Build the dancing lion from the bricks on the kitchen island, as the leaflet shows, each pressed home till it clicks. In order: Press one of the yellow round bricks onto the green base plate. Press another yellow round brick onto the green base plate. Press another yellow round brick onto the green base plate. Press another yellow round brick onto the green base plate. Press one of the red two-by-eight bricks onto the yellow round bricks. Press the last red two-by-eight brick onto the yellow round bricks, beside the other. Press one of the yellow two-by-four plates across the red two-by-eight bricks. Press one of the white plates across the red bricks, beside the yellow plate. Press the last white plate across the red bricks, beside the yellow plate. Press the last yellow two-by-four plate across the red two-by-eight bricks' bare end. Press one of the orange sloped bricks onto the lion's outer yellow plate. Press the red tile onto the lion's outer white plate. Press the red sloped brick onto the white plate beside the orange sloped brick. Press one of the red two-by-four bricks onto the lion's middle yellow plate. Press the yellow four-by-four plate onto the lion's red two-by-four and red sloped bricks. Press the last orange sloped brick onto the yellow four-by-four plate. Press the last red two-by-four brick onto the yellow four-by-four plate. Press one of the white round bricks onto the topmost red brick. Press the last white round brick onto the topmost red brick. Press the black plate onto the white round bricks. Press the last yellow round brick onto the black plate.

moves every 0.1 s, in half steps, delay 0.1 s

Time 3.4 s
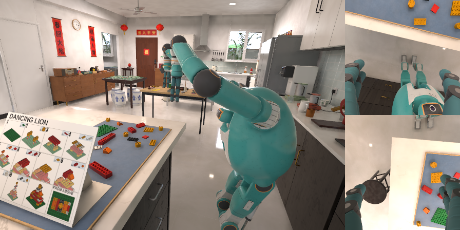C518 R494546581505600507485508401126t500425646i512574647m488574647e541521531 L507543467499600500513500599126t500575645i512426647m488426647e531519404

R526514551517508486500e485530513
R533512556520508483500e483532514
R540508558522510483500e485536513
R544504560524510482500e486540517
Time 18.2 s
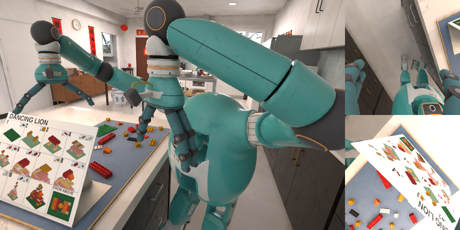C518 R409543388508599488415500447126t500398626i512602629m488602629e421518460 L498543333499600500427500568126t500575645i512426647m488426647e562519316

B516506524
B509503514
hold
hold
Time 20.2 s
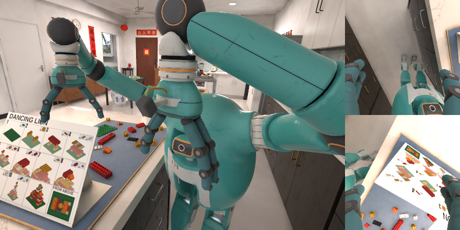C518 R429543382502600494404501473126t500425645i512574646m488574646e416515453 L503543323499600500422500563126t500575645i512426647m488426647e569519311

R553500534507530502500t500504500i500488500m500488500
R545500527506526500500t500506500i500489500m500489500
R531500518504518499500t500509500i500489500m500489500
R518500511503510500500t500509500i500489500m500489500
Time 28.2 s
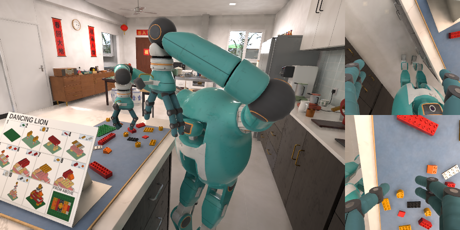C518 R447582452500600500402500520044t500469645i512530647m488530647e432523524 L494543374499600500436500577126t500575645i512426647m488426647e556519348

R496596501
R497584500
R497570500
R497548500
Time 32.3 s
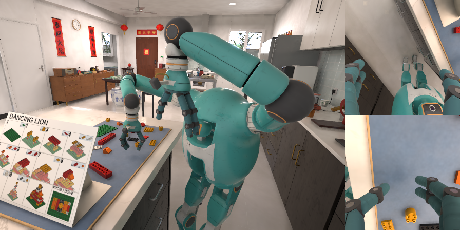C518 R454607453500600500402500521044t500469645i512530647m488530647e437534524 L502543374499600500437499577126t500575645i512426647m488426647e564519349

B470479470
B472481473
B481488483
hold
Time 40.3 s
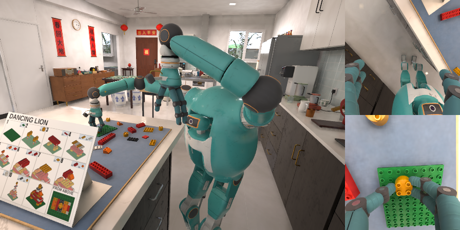C518 R384613518498600501412498548022t500480644i512519646m488519646e448542556 L499543395499600500443500582126t500575645i512426647m488426647e558519364

R500528500502498499500
R500528500
R498532501
R498534501
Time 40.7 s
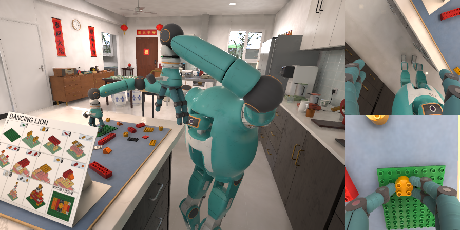C518 R384614518498600501412498547021t500481644i512519646m488520646e448543556 L500543395499600500443500582126t500575645i512426647m488426647e558519364

R498530501
R498524501
R498516501
R498508501
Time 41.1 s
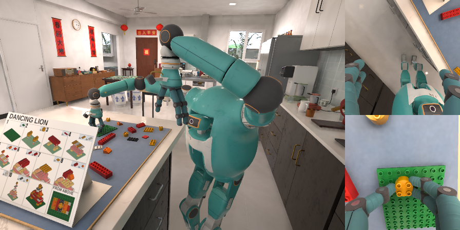C518 R384614518498600501412498547021t500481643i512518645m488520645e447543555 L499543395499600500443500582126t500575645i512426647m488426647e558519364

R498506501
R498506501
hold
R498506501
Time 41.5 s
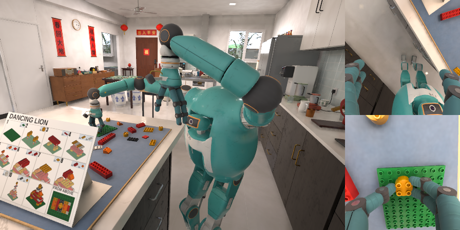C518 R384614518499600501412498547021t500481644i512518646m488520646e447543556 L499543395499600500443500582126t500575645i512426647m488426647e558519364

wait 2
R498504501t500515494i500488496m500488496
Rt500500499i500499500m500499500
R500502500t500499500i500501500m500501500
R500502500t500498500i500503500m500503500
R500500500t500497500i500504500m500504500
R500496500t500492500i500509500m500508500
R501484502t500491501i500509500m500508500
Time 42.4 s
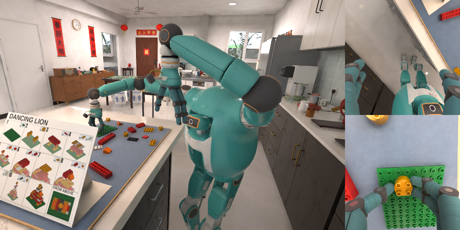C518 R384614518499600501412498547028t500477644i512522646m488523646e447543556 L499543395499600500443500582126t500575645i512426647m488426647e558519364

R504472502t500495501i500506500m500505500
R517466498500496500500t500498501
R536468495500492500500m500501501
R557476496500486500500
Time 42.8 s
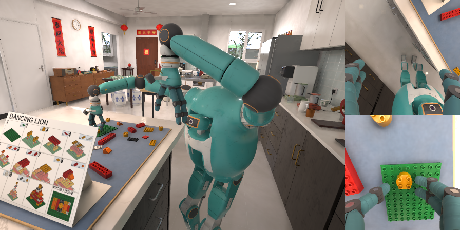C518 R386608518499600501411498546043t500470645i512529646m488529646e449541557 L499543395499600500443500582126t500575645i512426647m488426647e558519364

R575488495500482497500t500499500
R591498492500478497500
R601504492499476498500
R606508491497476497500
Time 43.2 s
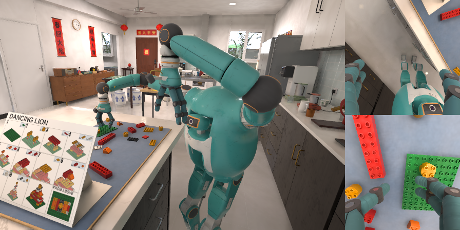C518 R401605516499600501406498534044t500469645i512530646m488530647e455536568 L499543395499600500443500582126t500575645i512426647m488426647e558519364

R603508490499476496500
R591506492500478497500
R576504493499480498500
R554504495497486497500
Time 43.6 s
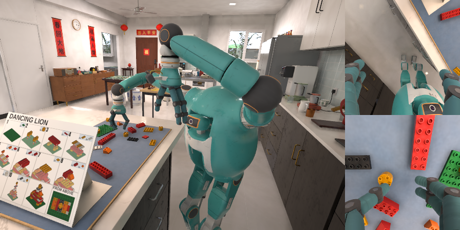C518 R423606514499600501401499517044t500469645i512530646m488530647e462534577 L499543395499600500443500582126t500575645i512426647m488426647e558519364

R534504497500492497500
R517502498
hold
R500500500499500498500
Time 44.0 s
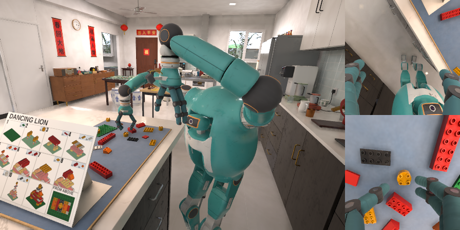C518 R432607513500600500400500509044t500469645i512530646m488530647e464533579 L499543395499600500443500582126t500575645i512426647m488426647e558519364

hold
hold
R499506498
R497514497500502500500
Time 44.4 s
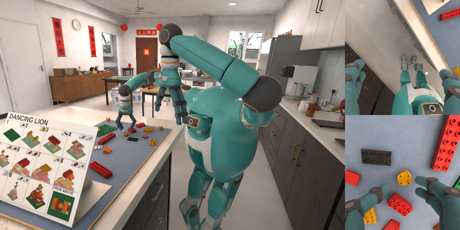C518 R432606513500600500400500509044t500469645i512530646m488530647e464533579 L499543395499600500443500582126t500575645i512426647m488426647e558519364

R496524498
R497528500500502500500
R499528498
R499524498500502500500t500504501i500497501m500495500
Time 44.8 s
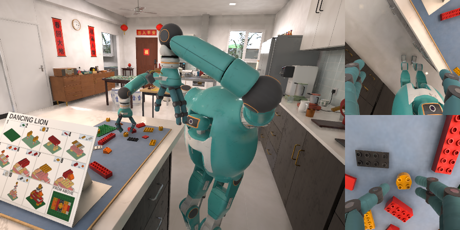C518 R431611513500600500401500511044t500469645i512530646m488530647e463534578 L499543395499600500443500582126t500575645i512426647m488426647e558519364

R500516500i500496501m500494500
R500508500t500505500i500496500
Rt500506500i500495500m500494500
Rt500506500i500494500m500494500
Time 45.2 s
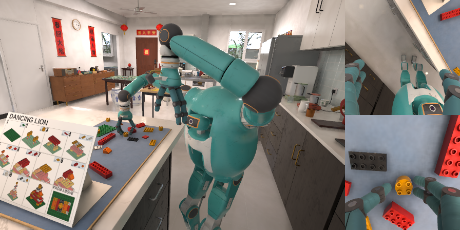C518 R431615513500600500401500511037t500472646i512527647m488525647e462535577 L499543395499600500443500582126t500575645i512426647m488426647e558519364

Rt500505500m500494500
Rt500506500i500495500m500494500
Rt500501500i500494500m500499500
hold
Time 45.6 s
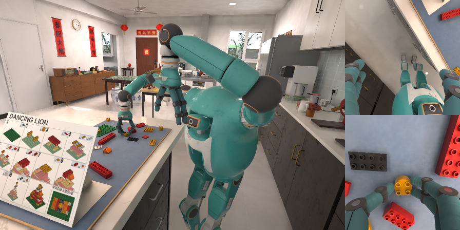C518 R431615513500600500401500511026t500477646i512521647m488521647e462535577 L499543395499600500443500582126t500575645i512426647m488426647e558519364

Rt500507498i500496499m500493498
Rt500520492i500489495m500484494
Rt500525489i500484493m500481493
R500496500m500481493
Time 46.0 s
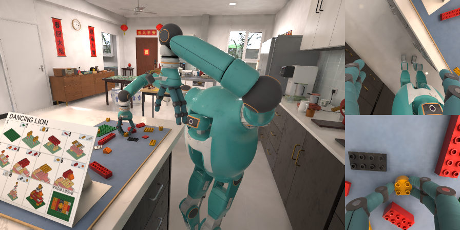C518 R431615513500600500401500511024t500479646i512519647m488520647e462535577 L499543395499600500443500582126t500575645i512426647m488426647e558519364

R498488501t500523490i500484494
R492480507500502500500t500523490m500480493
R482474513500504500500t500524489i500483493m500479492
R466470522500508500500
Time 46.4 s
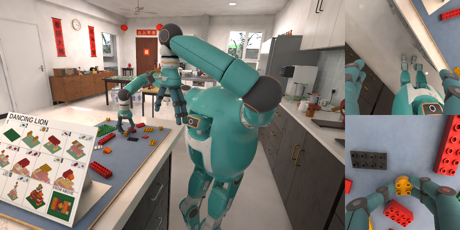C518 R430612513500600500401500512022t500480645i512518646m488520647e462535578 L499543395499600500443500582126t500575645i512426647m488426647e558519364

R451472535500512500500t500525489i500482493
R433480548500518500500m500478492
R419486557501520502500t500526488i500481492m500478491e500496497
R416490559501522502500m500477491e495498491
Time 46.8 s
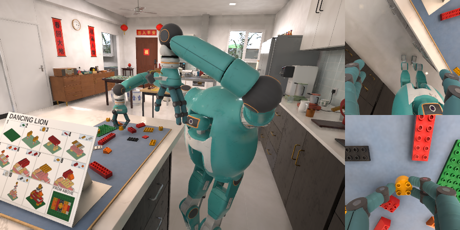C518 R420606521500600500402500521022t500480645i512518646m488520647e464534579 L499543395499600500443500582126t500575645i512426647m488426647e558519364

R415490561500522500500t500528487i500480492m500476490e488502486
R416496559502522499500t500530485i500478491m500475489
R418488555501520502500m500474489
R433496548501518502500
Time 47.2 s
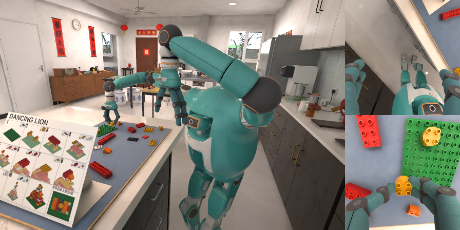C518 R402604534501600500407501537022t500480645i512518646m488520647e461534577 L499543395499600500443500582126t500575645i512426647m488426647e558519364

R448502537501514502500
R466502524501508502500
R481504514501504502500
hold
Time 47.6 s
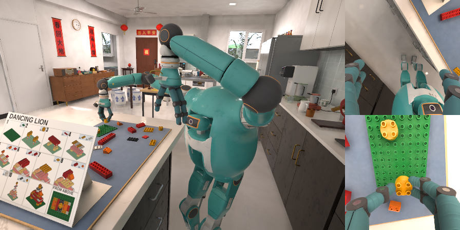C518 R390604543501600500411501546022t500480645i512518646m488520647e457537572 L499543395499600500443500582126t500575645i512426647m488426647e558519364

R498502501
hold
hold
R499506498
R496512498
